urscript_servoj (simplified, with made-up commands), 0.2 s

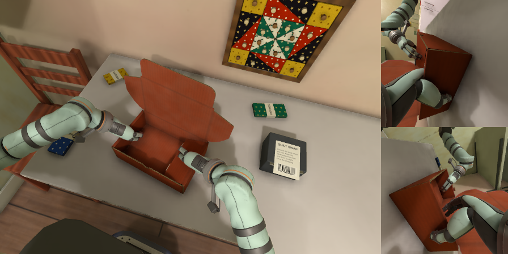R joints 22 36 -23 118 77 -67 -31, 451 -100 58, 46 17 -87, 10 97 24, 49, tips 13 9 105, 18 73 106, 3 69 105. L joints 26 35 -27 112 72 -75 -40, 474 124 22, 54 3 -84, 4 100 5, 4, tips 10 -33 103, 18 -49 104, 4 -49 105. Torso joints 254. Base. Camera 189 -165 659, 52 16 -84, 39 -92 6
right: servoj([0.3836, 0.6334, -0.4068, 2.0541, 1.3400, -1.1652, -0.5328])
right: rq_move(101)
right: set_thumb([0.013, 0.009, 0.105])
right: set_index([0.018, 0.073, 0.106])
right: set_middle([0.003, 0.069, 0.105])
left: servoj([0.4464, 0.6178, -0.4636, 1.9546, 1.2565, -1.3069, -0.7047])
left: rq_move(243)
left: set_thumb([0.010, -0.033, 0.103])
left: set_index([0.018, -0.049, 0.104])
left: set_middle([0.004, -0.049, 0.105])
set_torso([0.254])
set_base([0.000, 0.000, 0.0000])

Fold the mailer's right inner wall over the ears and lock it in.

right: servoj([0.3882, 0.6181, -0.4321, 2.0571, 1.2655, -1.1832, -0.5172])
right: rq_move(115)
right: set_thumb([0.013, 0.011, 0.105])
right: set_index([0.018, 0.074, 0.106])
right: set_middle([0.003, 0.064, 0.105])
left: servoj([0.4457, 0.6169, -0.4637, 1.9532, 1.2559, -1.3045, -0.7085])
left: rq_move(255)
left: set_thumb([0.015, -0.057, 0.091])
left: set_index([0.018, -0.039, 0.100])
left: set_middle([0.004, -0.039, 0.100])
set_base([0.000, 0.000, -0.0002])
